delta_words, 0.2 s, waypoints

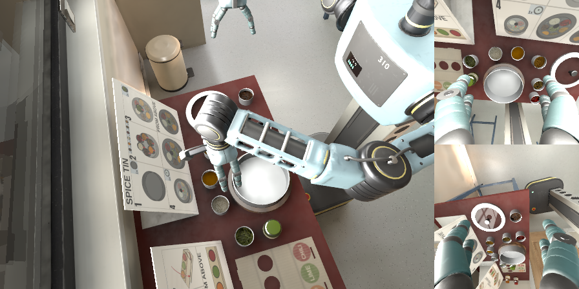R 7 651 731, -2 97 -24, 99 5 11, 112, tips 19 -66 131, 19 66 131, -19 66 131, -19 -66 131. L -31 648 256, 0 100 0, -34 0 94, 112, tips 19 66 131, 19 -66 131, -19 -66 131, -19 66 131. Base. Camera 910, -6 90 43, 100 7 0

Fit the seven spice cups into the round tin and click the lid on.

R right 2 down 24 near 1 tipnear 5 ccw 32 tipleft 9t500500500i500500500r500500500 L right 0 B500500500
